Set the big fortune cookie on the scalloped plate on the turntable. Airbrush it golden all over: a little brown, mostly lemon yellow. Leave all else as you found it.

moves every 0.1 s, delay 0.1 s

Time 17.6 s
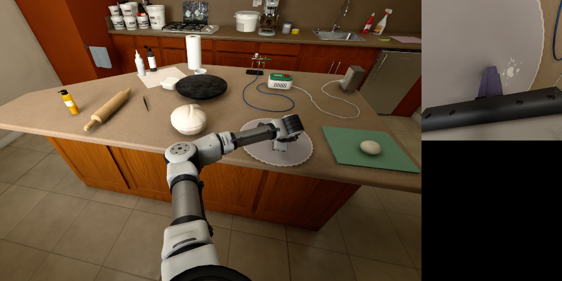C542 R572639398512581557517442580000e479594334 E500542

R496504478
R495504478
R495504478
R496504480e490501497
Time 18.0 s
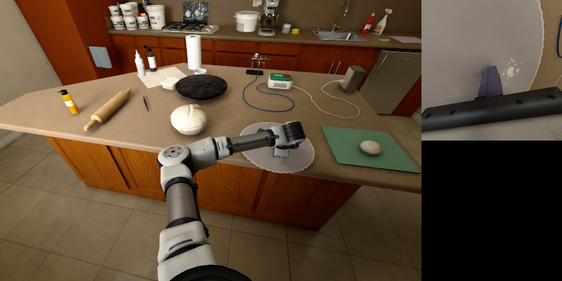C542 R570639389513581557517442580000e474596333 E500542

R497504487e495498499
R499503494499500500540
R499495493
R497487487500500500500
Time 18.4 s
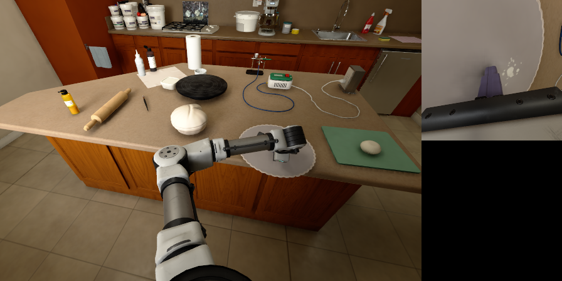C542 R569638385513582556517442580000e472595332 E500542

R495486479507500499500
R494492473514500498500
R494497470517500497500
R493498469518499497500
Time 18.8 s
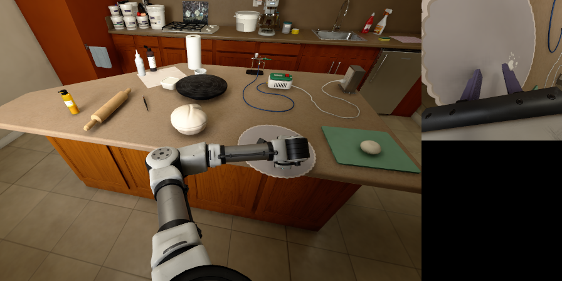C542 R567634375516570569515429569040e466596330 E500542

R493498467518499497500
R493497467518500497500e493504496
R493497468518500497500
R494497469518500497500
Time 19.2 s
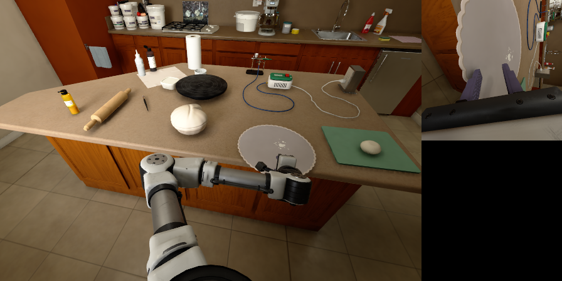C542 R564632360519548585510412547040e463599328 E500542

R495502474518500497500
R496507481518499496500
R497512488518499496500
R498516493518499497500
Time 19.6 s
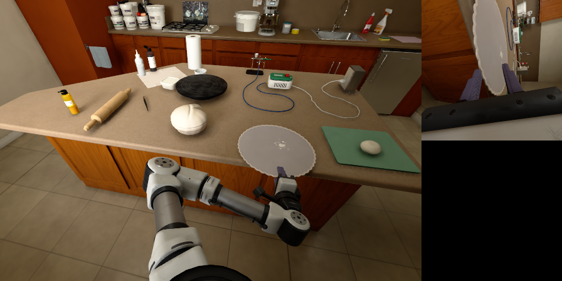C542 R562634351521523595504403523040e466603328 E500542

R499518495518500497500e512519498
R499517495517500497500e508525494
R500511496510500498500e504519494
hold
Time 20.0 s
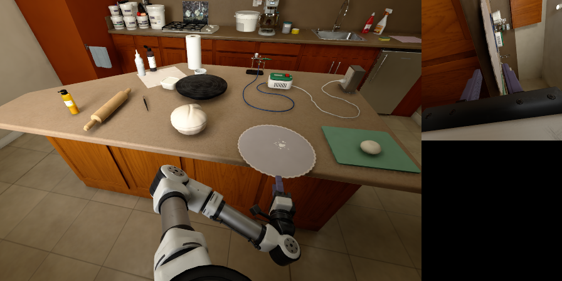C542 R561641349521502598500400502040e469610327 E500542

R500500500501500500500
hold
hold
R502499511e493505496
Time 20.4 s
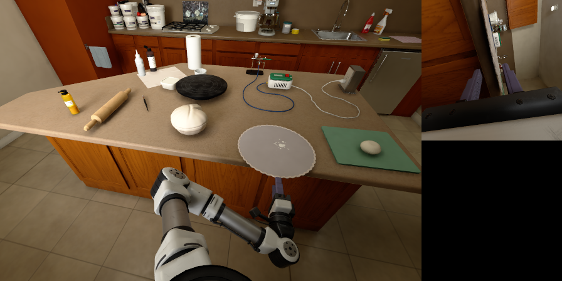C542 R561641349521500598499400500040e469612326 E500542

R503499522e489508492
R503499527e491503495
R504498527
R505498526
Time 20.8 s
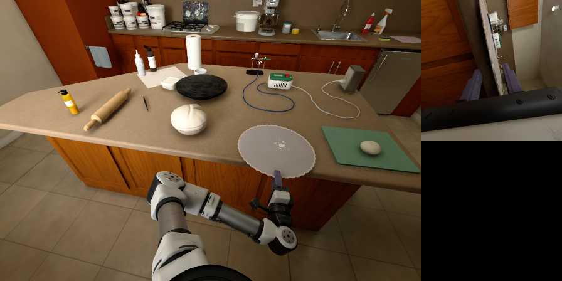C542 R563641359521500598500400500040e466613325 E500542

R504498524
R502499515
hold
hold
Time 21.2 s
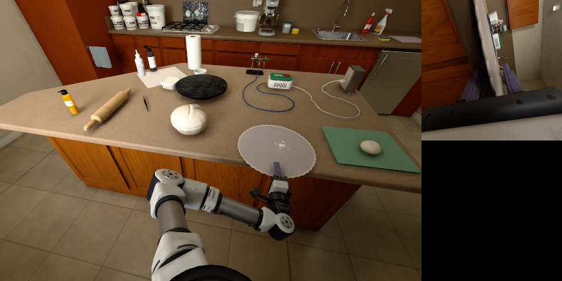C542 R564640366521500598500400500040e466612325 E500542

hold
R501500502
R501500504
R501500505
R501500505
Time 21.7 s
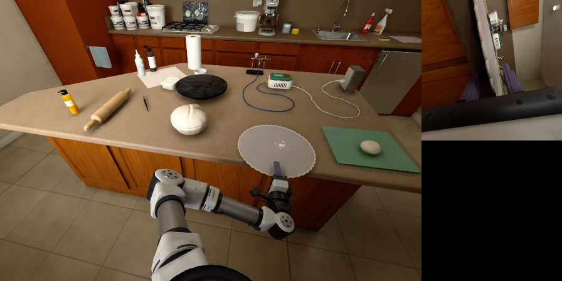C542 R565640366521500598500400500040e466612325 E500542

R501500506
R501500506
R500500500
hold
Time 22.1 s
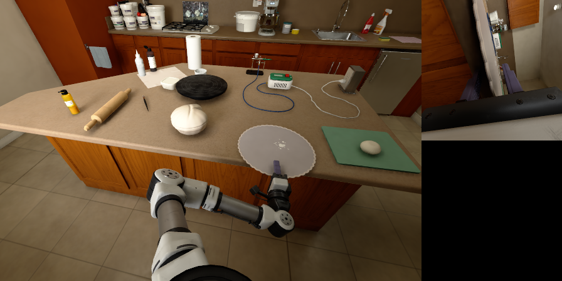C542 R565640368522500598500400500040e467611326 E500542

hold
hold
hold
hold
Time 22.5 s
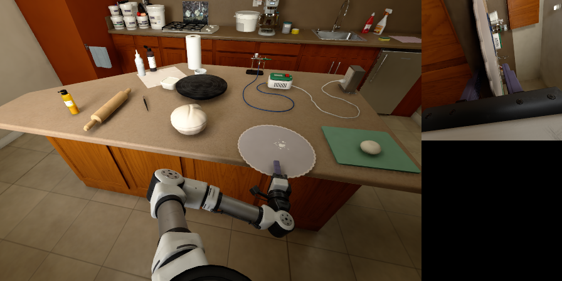C542 R565640368521500598500400500040e466612325 E500542

R499500498
R499500497
hold
R500500499
hold
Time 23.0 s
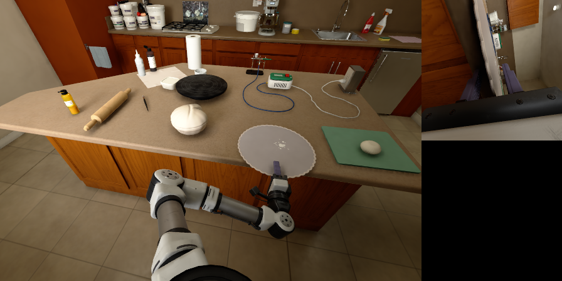C542 R565640367521500598500400500040e466612325 E500542

hold
R500500500500500500460
hold
hold
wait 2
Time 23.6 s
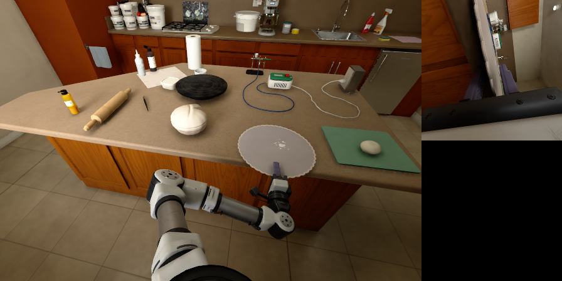C542 R565640367521500598500400500024e466612325 E500542

hold
R500501500499500500500
hold
hold
hold
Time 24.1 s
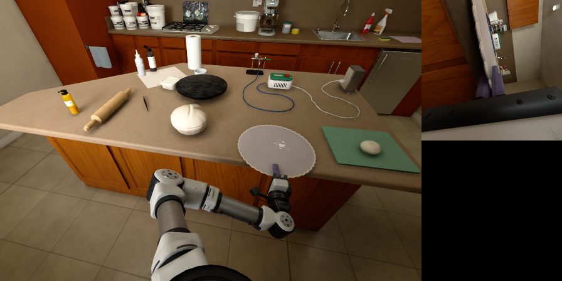C542 R565640367521500598500400500003e466612325 E500542

R500486500
R500470500
R500460499e495482505
R500459499
